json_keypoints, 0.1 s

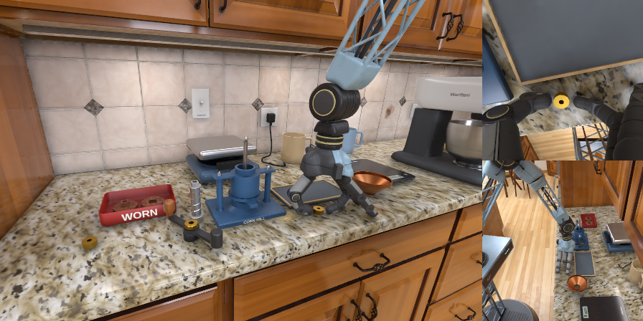R 520 266 918, 0 0 -100, -4 -100 0, 36, tips 0 -31 158, 30 124 157, 0 28 160, -30 125 157. Camera 24 553 1234, 94 -15 -31, -16 -99 2
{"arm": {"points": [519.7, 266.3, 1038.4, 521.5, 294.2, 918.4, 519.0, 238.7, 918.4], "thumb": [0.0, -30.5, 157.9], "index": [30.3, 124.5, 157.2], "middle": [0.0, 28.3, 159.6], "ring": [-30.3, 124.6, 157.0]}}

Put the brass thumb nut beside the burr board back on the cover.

{"arm": {"points": [519.8, 266.4, 1037.5, 521.5, 290.9, 917.6, 519.3, 242.3, 917.5], "thumb": [0.0, -29.5, 157.8], "index": [30.3, 124.4, 156.7], "middle": [0.0, 27.3, 159.6], "ring": [-30.3, 124.5, 156.7]}}
